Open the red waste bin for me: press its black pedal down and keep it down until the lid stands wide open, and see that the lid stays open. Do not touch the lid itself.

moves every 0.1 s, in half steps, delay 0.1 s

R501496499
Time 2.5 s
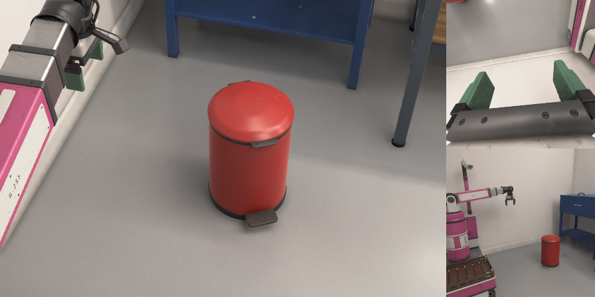C547 R426759543500600500475500403094e421713518

R513514499499498501500
R531542503499494504500
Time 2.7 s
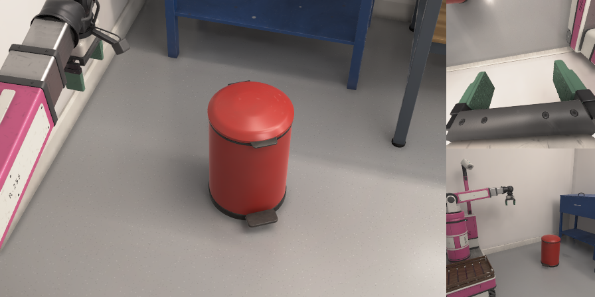C547 R426759543500600500475500403094e421713518

R548566506497490506500
R561578507497488506500
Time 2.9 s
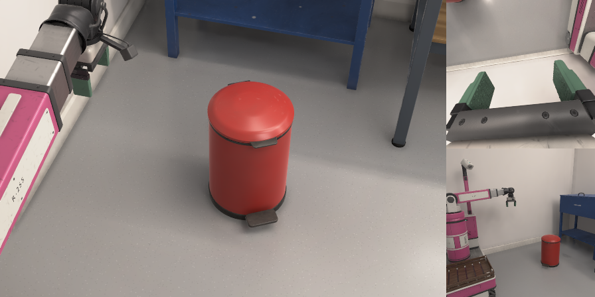C547 R430765544498600499478498403094e425717519

R565584506497488506500
R565586506497488506500
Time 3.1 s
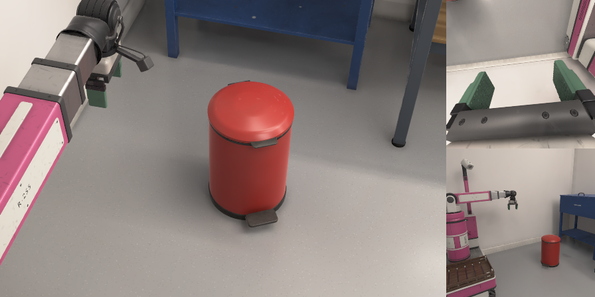C547 R437774545496600497482497402094e431724521

R565586506496486507500
R565586509496486507500
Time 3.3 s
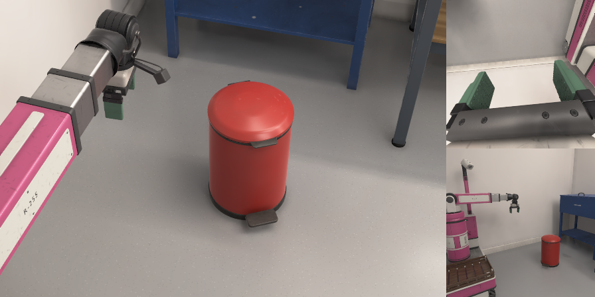C547 R444784545494600496487495401094e438732523

R565586509497488506500
R565586506499488507500
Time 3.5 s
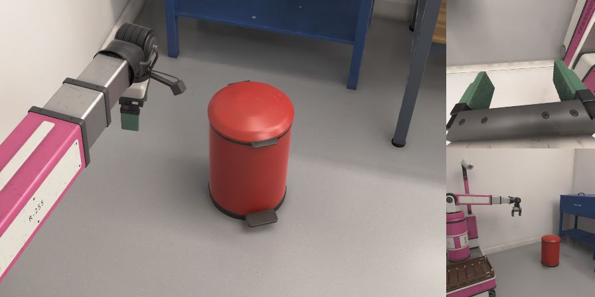C547 R451794546491599494492493401094e445741525

R565586506497488506500
R565586506497486506500
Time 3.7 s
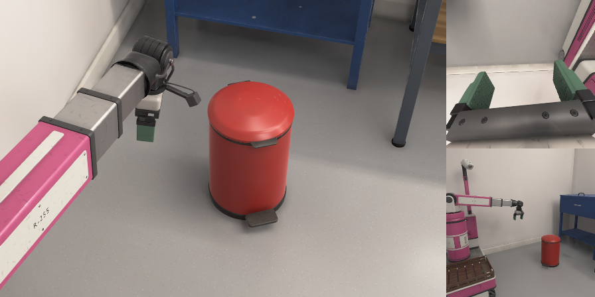C547 R458804547489599493497492400094e452749527

R565586509497486506500
R565586509496488507500
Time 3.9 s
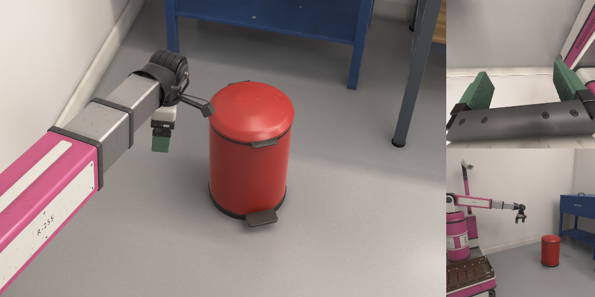C547 R464813548487599491503491400094e459758529

R565586509496488507500
R564586507497488506500
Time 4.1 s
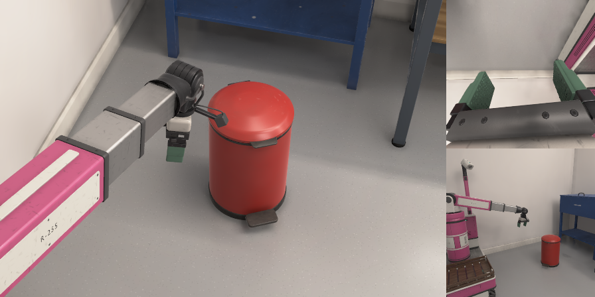C547 R471823549485598488507489401094e467767532

R565584506497488506500
R565586506496486507500
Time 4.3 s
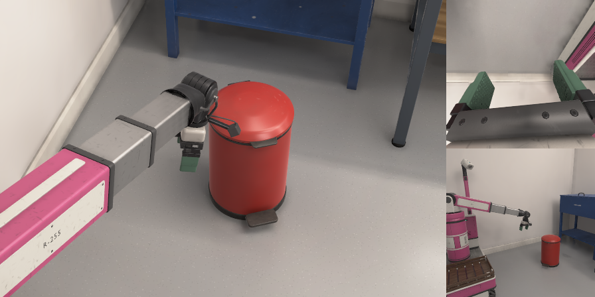C547 R478833550483598487512489401094e474776534

R566586507496486507500
R564586507497488506500
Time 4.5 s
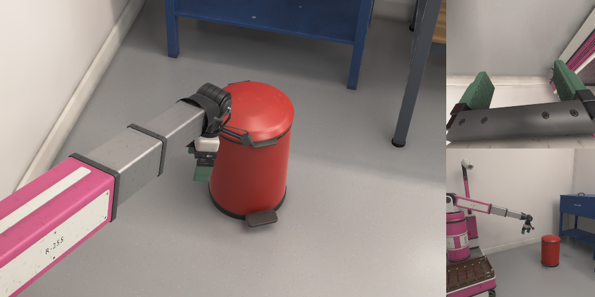C547 R485843551481597484518487402094e481785537

R564586507497488506500
R565586509497486506500
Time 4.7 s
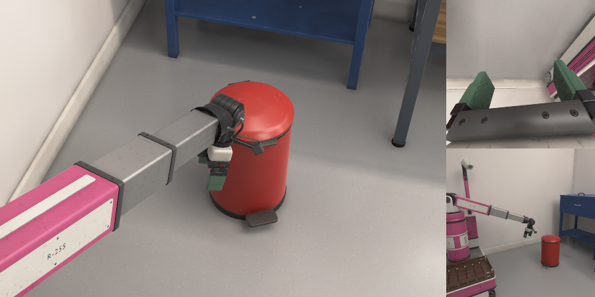C547 R492852552480596482522487403094e489794539

R565586509496486507500
R566586507496488507500
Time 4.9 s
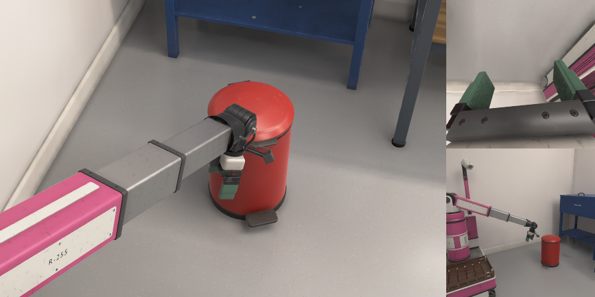C547 R499862553478595480528486405094e496803542

R564586507497488506500
R565586506497488506500
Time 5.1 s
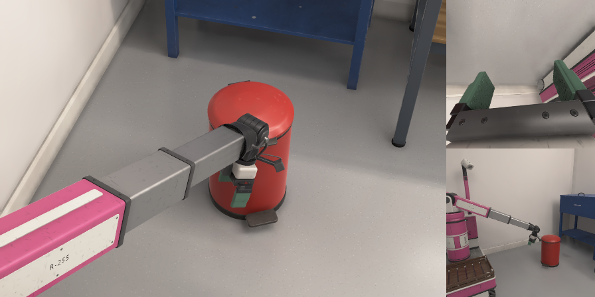C547 R506872554476594477532485406094e503813545

R564586507497486506500
R565586509497486506500
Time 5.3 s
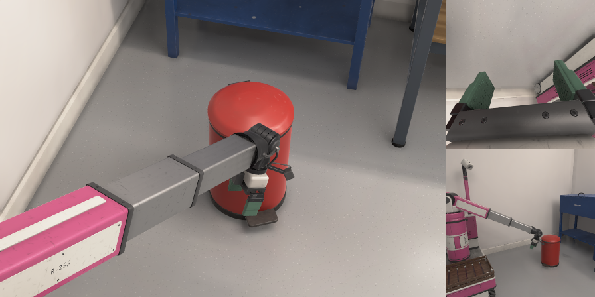C547 R513881554475594475537485408094e510822547

R566586507496488507500
R566586507496488507500
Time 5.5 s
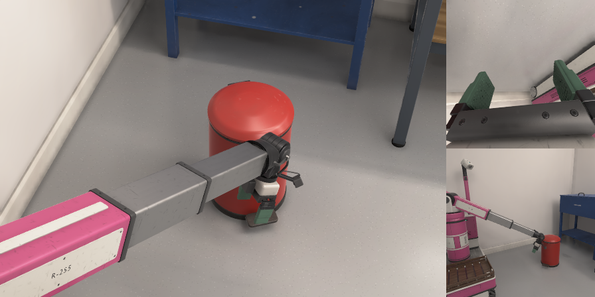C547 R520891555474593472542485410094e518832549

R565586509497486506500
R564586507497486506500
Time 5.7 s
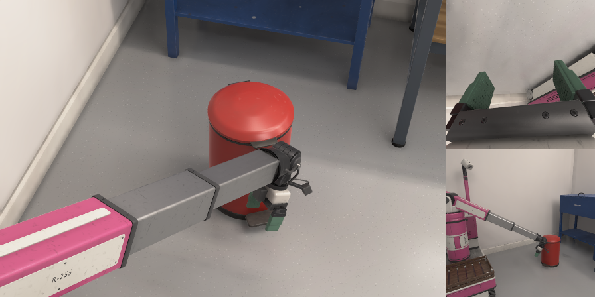C547 R527901556473591470546485413094e525841552

R558576507497488506500
R548564506496490504500
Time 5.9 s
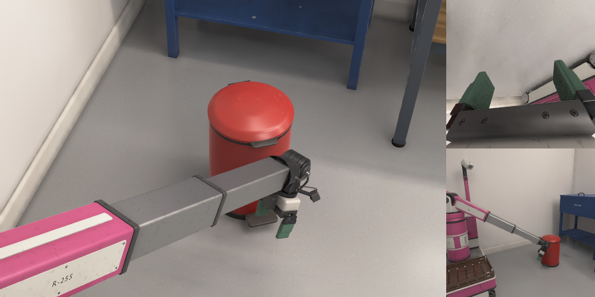C547 R534910557473590467551485415094e532851555

R531540503
R513514501
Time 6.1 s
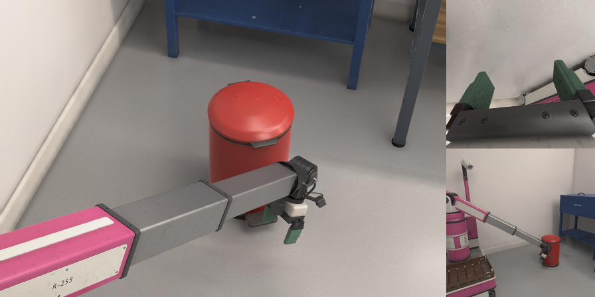C547 R538917558473590465554484417094e538859557

R503498500
hold
